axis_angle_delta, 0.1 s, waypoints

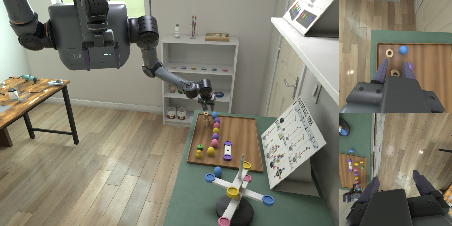R 316 55 523, 0 0 -100, 0 -100 0, 94. L -44 597 105, -43 28 -86, 53 85 0, 41. Base. Camera 1252 144 816, -87 14 -48, 17 99 -1

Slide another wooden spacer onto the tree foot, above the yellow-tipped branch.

right position: 0.0 0.0 -0.1
left position: -3.2 -0.2 -0.5; rotation: 0.00 0.11 0.99 9.6
base: 0.0 0.0 0.0
